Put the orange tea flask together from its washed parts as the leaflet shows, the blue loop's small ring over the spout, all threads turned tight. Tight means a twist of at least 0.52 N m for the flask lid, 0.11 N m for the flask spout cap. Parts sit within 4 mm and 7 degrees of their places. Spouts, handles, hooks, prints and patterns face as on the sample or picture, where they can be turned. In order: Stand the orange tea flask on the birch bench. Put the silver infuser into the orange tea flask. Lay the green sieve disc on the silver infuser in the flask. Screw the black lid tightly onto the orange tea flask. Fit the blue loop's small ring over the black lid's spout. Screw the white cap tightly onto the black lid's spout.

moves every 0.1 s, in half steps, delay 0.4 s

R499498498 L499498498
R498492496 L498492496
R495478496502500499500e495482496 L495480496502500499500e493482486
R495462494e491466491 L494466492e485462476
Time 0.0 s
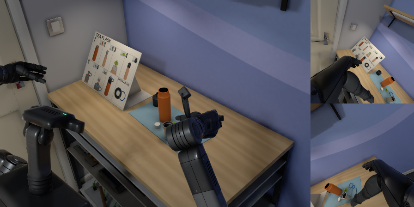C535 R522649442476549584597508523096t515488623i521606624m504606625r487607622l472604602e528686352 L387635497585548520529489405096t515512623i521394624m504394625r487393622l472396602e295662467

R494448492e486452487 L493450490e481444472
R495442494e486444491 L494442492e484432470
R499442498e486444494 L499442498500500500500e487432471
R501448502e487448493 L503448501e488438477
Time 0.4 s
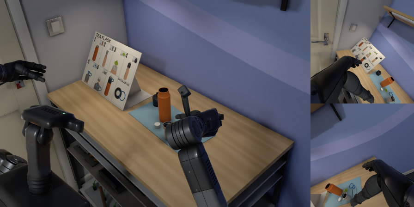C535 R521645442476549584597508523096t515488623i521606624m504606625r487607622l472604602e527683351 L386631497585548521529489405096t515512623i521394624m504394625r487393622l472396602e294658465

R503454501e488454490 L503456501e488442481
R502458499e487454489 L500456500e489444483
R502456499e488454490 L500456500e489442483
R500456500e488452490 L501454502e491440482
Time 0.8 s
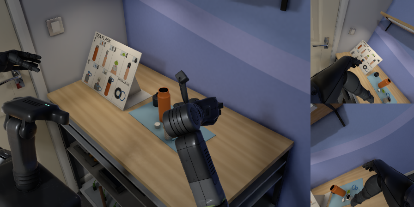C535 R520634441476549584597508523096t515488623i521606624m504606625r487607622l472604602e524671350 L385620496586548521529490405096t515512623i521394624m504394625r487393622l472396602e291645459

R501456502e489452492 L503454501e492440484
R501458502e489452492 L502456504e493442486
R504458503e490454494 L504458503e493442486
R504458503e490452494 L504458503e494440485
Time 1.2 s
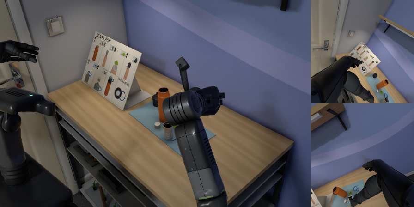C535 R521625441476549584597508523096t515488623i521606624m504606625r487607622l472604602e522662348 L385611496586548521529490405096t515512623i521394624m504394625r487393622l472396602e289633456

R505464504e491456491 L504462503498500501500e494444488
R504476503498500501500e492464488 L503472505e495454494
R504488503 L505486504e495472496
R504498503
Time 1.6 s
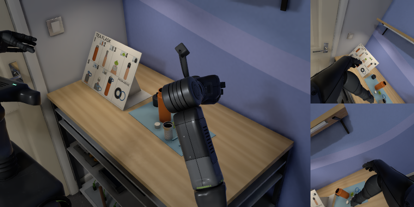C535 R521617442476549584597508523096t515488623i521606624m504606625r487607622l472604602e520652346 L386603496585548521529490405096t515512623i521394624m504394625r487393622l472396602e288621453

hold
hold
L500496500
hold
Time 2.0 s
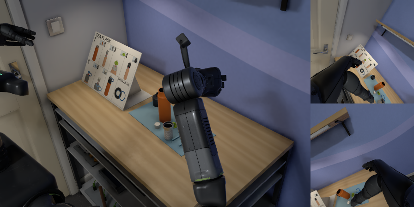C535 R521614442476550584597508523096t515488623i521606624m504606625r487607622l472604602e519648345 L386600497585548520529489405096t515512623i521394624m504394625r487393622l472396602e287615452

B500500498
B500502489
B499506475
B499510459
B499512447
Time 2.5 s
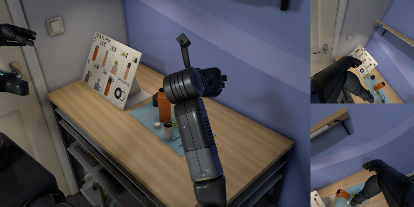C535 R521614442476549584597508523096t515488623i521606624m504606625r487607622l472604602e519648345 L386599497585548520529489405096t515512623i521394624m504394625r487393622l472396602e287615452

B499514436
B499516429
B499517425
B499518424
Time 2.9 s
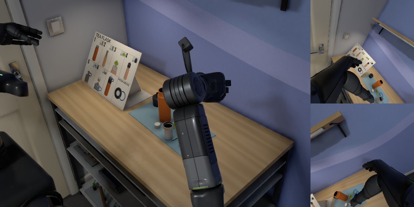C535 R524614432483549585599508514096t515488623i521606624m504606625r487607622l472604602e511648334 L394599498587548513521489403096t515512623i521394624m504394625r487393622l472396602e292615464

R501500501 B499517425
B499516431
B499514439
B499511450
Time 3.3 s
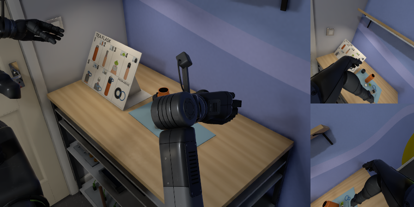C535 R527614408501549587599508494096t515488623i521606624m504606625r487607622l472604602e494648314 L413599499588548495500489401096t515512623i521394624m504394625r487393622l472396602e307615488

B500508463
B500505478
hold
hold
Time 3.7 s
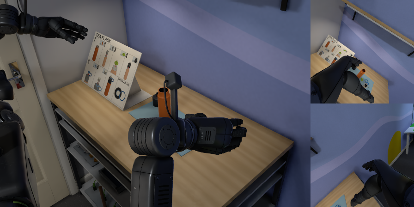C535 R524614386518549585596508475096t515488623i521606624m504606625r487607622l472604602e475648300 L430599497585548478481489402096t515512623i521394624m504394625r487393622l472396602e323615505

hold
hold
hold
hold
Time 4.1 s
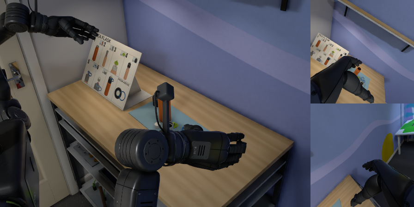C535 R523614380523549584595508470096t515488623i521606624m504606625r487607622l472604602e471648297 L436599496584548474476489404096t515512623i521394624m504394625r487393622l472396602e327615508

E504506
E519527
E541558
E561588
E571602
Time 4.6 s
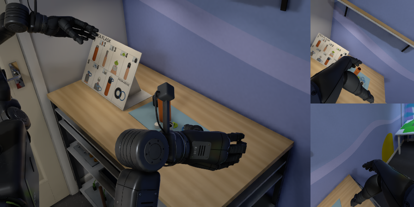C535 R523614380522549584595508470096t515488623i521606624m504606625r487607622l472604602e471648298 L435599496584548474476489404096t515512623i521394624m504394625r487393622l472396602e327615508

E564592
E544563
hold
hold
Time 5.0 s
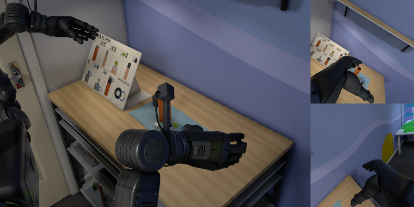C535 R523614380522549584595508470096t515488623i521606624m504606625r487607622l472604602e471648298 L435599496584548474476489404096t515512623i521394624m504394625r487393622l472396602e327615508

hold
hold
hold
hold
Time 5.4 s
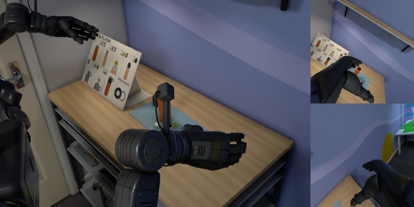C535 R523614380522549584595508470096t515488623i521606624m504606625r487607622l472604602e471648298 L435599496584548474476489404096t515512623i521394624m504394625r487393622l472396602e327615508

hold
L500500503
L500500510
L499502521503502500500
L497504535504504502500e497524512
L494510548505506504500e497532515
L494514558505508504500e497540520
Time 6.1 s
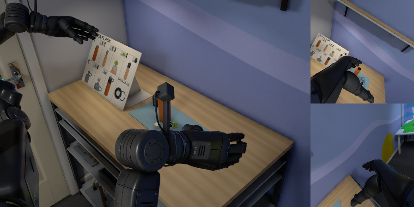C535 R523614379522549584595508470096t515488623i521606624m504606625r487607622l472604602e471648298 L435599496584548474476489404096t515512623i521394624m504394625r487393622l472396602e327616508

L496522564508512504500e502550526
L499530571510514507500e507554530
L506542574513518510500e514558532
L514552575516520511500e524562535
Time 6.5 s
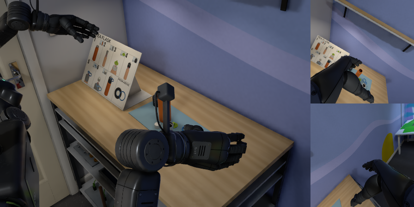C535 R523614380522549584595508470096t515488623i521606624m504606625r487607622l472604602e471648298 L434601505582551472472492404096t515512623i521394624m504394625r487393622l472396602e326622512

L525562572518524511500
L536570563523528513500e542564536
L546578553525534516500e552562536
L559582541529538518500e561554534
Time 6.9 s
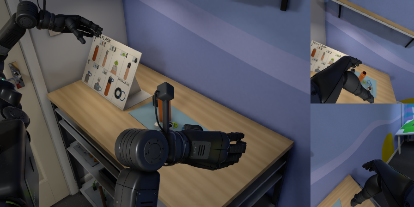C535 R523614380522549584595508470096t515488623i521606624m504606625r487607622l472604602e471648297 L434610519575557467461498408096t515512623i521394624m504394625r487393622l472396602e329634518

L569584528533540517500e567544532
L578584516539544518500e576542527
Re500498497 L582580503543548517500e584532524
Re500498497 L587574492546550518500e587518519
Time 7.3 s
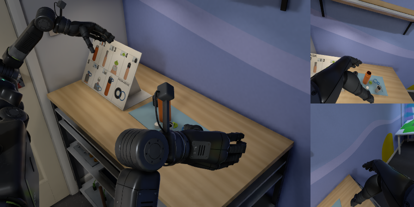C535 R523614380522550584595508470096t515488623i521606624m504606625r487607622l472604602e471648298 L442625530561570462441507419096t515512623i521394624m504394625r487393622l472396602e339646525

L585566483549550518500e587504515
L581558478552550518500e583492510
L577550476553550517500e584486504
L570540477552548516500e576478500
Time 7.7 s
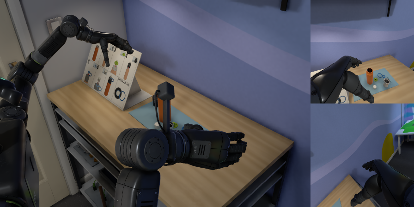C535 R523614380522550584595508470096t515488623i521606624m504606625r487607622l472604602e471648297 L458642532539586467417517446096t515512623i521394624m504394625r487393622l472396602e355652530

L563532477552544516500e568476496
L554522482549540515500e565472493
L546514485545536513500e554474492
L537508489541532511500e544474492
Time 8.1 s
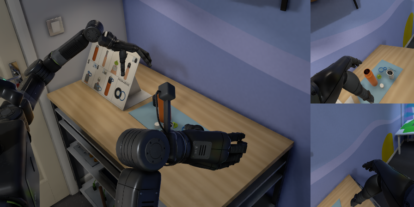C535 R524614380522550584595508470096t515488623i521606624m504606625r487607622l472604602e471648297 L473654529520598490403518485096t515512623i521394624m504394625r487393622l472396602e372650531

Re499498498 L530504490536528508500e536472491
L522500493529522508500e526476491
L515498496522516506500e522484493
L509496498514510505500e514490495
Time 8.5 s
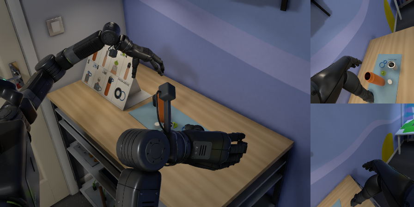C535 R524614380522550584595508470096t515488623i521606624m504606625r487607622l472604602e471647297 L483658527511598517401508515096t515512623i521394624m504394625r487393622l472396602e384645529

L504498499507504502500e508494497
hold
hold
hold
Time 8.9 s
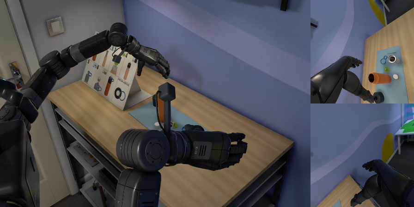C535 R524614380522550584595508470096t515488623i521606624m504606625r487607622l472604602e471647297 L486658527509594532404500527096t515512623i521394624m504394625r487393622l472396602e388641528

hold
hold
hold
L496496498
hold
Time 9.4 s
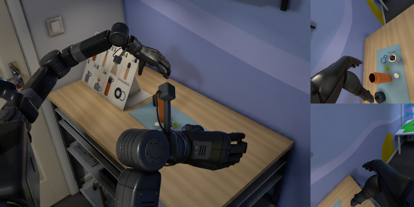C535 R524614380522549584595508470096t515488623i521606624m504606625r487607622l472604602e471647297 L487658527509594533404500528096t515512623i521394624m504394625r487393622l472396602e388640528

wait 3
Lr500502500
Li501500500m501500500r500520501l501508504
Li502500500r501551487l503537506
Li502500500m502500500r502562458l507561486
Lr502542447l506553460
Lr502515462l505527456
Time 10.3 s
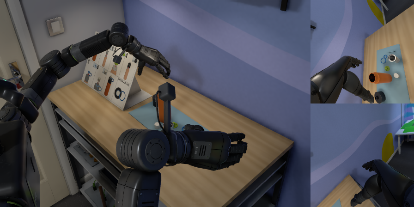C535 R524614380522550584595508470096t515488623i521606624m504606625r487607622l472604602e471648297 L486657527509594533404500528096t515512623i521394624m504394625r487399622l472397603e388640528

Lr501501486l501504474
Ll500500491
R496500501 L500500500500502500500t500498501i501506501m500503500r500500497l500499495
R490510513503498500500 L508514507500506500500t500492501i500511501m500508500
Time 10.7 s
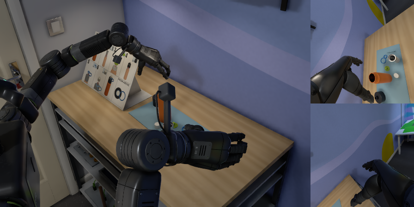C535 R524614380522550584595508470096t515488623i521606624m504606625r487607622l472604602e471648297 L486657527509594533404500528096t515512623i523394624m506394625r490460572l479462572e388640528

R482524526504494499500 L517534515500512500500t500489501i500514501m500512500
R471542547509488498500 L528562527500518500500t500488501i500511500m500512500l500500499
R461556565510486497500 L534578535499522498500t500489500i500504500m500511500
R456564574513484497500 L526576528499518498500t500495500i500503500m500505500
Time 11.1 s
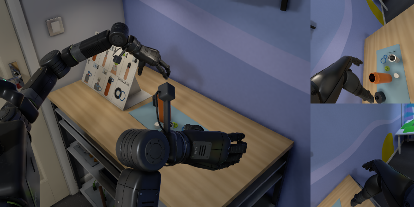C535 R523615381522549584595509470096t515488623i521606624m504606625r487607622l472604602e471648297 L487658528510594533404500529095t515509624i524401625m506397625r490460567l479461561e389641528

R452568579513482497500 L513558513t500499500i501500500m501500500
R453566576516482498500 L501530502500504500500t500492500i500506500m500504500r500499498l500500499
R453564574515484496500 Lt500498500i500501500m500502500r500500499
R462554559512486499500 Lt500491500i499504500m500505500r500500499
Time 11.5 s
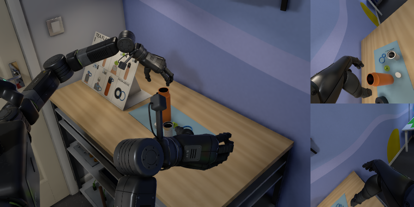C535 R517625393515543589597509479096t515488623i521606624m504606625r487607622l472604602e471655297 L493672534514594530409500541070t515496624i523411626m506411625r490460567l479461560e391647528

R471540545507490500500 Lt500502500i500498500m500499500r500500501
R484520522504494499500 Lt500503500l501500501
hold
hold
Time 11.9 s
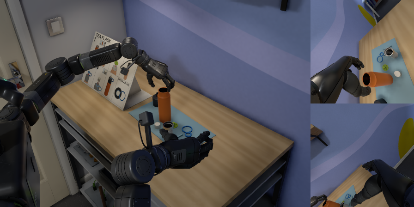C535 R507637408506534594599509491096t515488623i521606624m504606625r487607622l472604602e473665300 L494677534514594530410500543063t515491625i524414626m506413625r490460565l478461559e391648528

hold
hold
R499498498
hold
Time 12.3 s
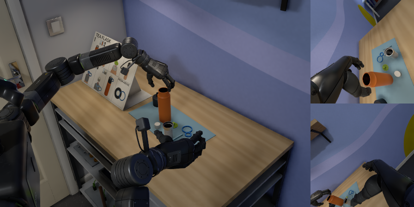C535 R505640411503532595599508494096t515488623i521606624m504606625r487607622l472604602e473667301 L494677534514594530410500543067t515494625i524412626m506412625r490460566l479461560e391648528

hold
hold
hold
R498496497
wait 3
L501504502t500495500i500504500m500505500
L504510505
L504520509i500504500m500505500
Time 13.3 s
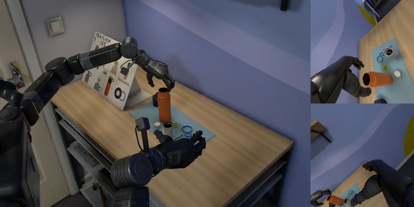C535 R505640411503532595599508494096t515488623i521606624m504606625r487607622l472604602e473667301 L494677534514594530410500543067t515494625i524412626m506412625r490460566l479461560e391648528

L506524511t500496500i500504500m500505500
L504528512t500496500i500505500m500505500e497504500
L504526509t500496500i500505500m500505500
L502524506t500496500i500505500m500505500
L501518504t500496500i500505500m500505500
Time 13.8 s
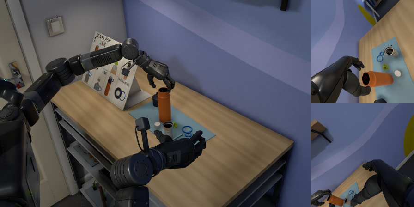C535 R506640411503532595599508494096t515488623i521606624m504606625r487607622l472604602e473667301 L495680536514594530410500543058t515490625i524417626m506417625r490460566l479461560e392650528

Lt500496500i500505500m500505500
Lt500496500i500506500m500500499
L499498498t500499500i500501500m500501500
Lt501484497i499507498m500508498r500500498l500500498
